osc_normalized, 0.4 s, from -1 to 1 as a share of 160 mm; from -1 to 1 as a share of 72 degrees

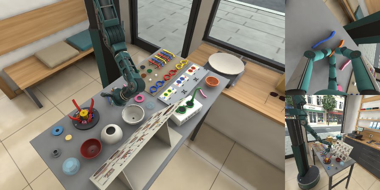R 375 58 18, -65 -32 -70, -69 63 36, 13, tips 0 -13 152, 14 8 152, -13 7 152. Base. Camera 1014 160 759, -65 5 -75, 7 100 1

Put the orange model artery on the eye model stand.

[0.000, 0.000, 0.000, 0.000, 0.000, 0.000, 0.98, 0.000, 0.024, -0.004, -0.029, -0.021, 0.001, 0.014, -0.009, 0.004, 0.000, 0.000, 0.000]
